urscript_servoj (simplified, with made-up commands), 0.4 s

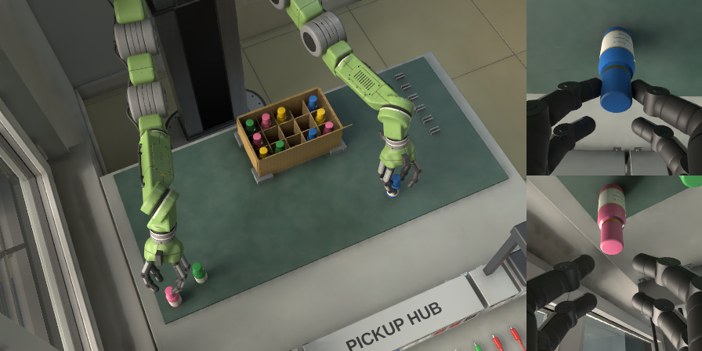R joints 12 44 13 45 145 87 83, 764 -380 155, 43 -25 -87, 50 87 0, 30, tips 19 -23 147, 18 23 147, -18 23 147, -18 -24 147. L joints 11 36 27 33 157 90 52, 733 308 103, 35 0 -94, 1 100 0, 19, tips 18 19 147, 18 -16 147, -18 -24 147, -18 24 147. Torso joints 741. Base. Camera 1333 -285 1647, -45 15 -88, 39 92 -4
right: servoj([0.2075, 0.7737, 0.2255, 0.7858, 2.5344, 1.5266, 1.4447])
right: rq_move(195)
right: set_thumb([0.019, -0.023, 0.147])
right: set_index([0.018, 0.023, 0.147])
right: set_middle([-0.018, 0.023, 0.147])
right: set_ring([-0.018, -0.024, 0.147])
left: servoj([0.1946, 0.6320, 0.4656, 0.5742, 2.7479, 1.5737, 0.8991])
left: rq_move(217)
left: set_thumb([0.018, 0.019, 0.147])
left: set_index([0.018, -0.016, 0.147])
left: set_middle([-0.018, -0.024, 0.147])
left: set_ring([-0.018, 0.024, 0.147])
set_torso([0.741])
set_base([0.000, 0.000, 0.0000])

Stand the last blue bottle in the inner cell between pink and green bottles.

right: servoj([0.2077, 0.7722, 0.2267, 0.7873, 2.5338, 1.5278, 1.4439])
right: set_thumb([0.019, -0.023, 0.146])
right: set_ring([-0.018, -0.023, 0.147])
left: servoj([0.1962, 0.6203, 0.5666, 0.5962, 2.6873, 1.7227, 0.8351])
left: rq_move(247)
left: set_thumb([0.018, 0.010, 0.143])
left: set_index([0.018, -0.004, 0.143])
left: set_ring([-0.018, 0.023, 0.147])
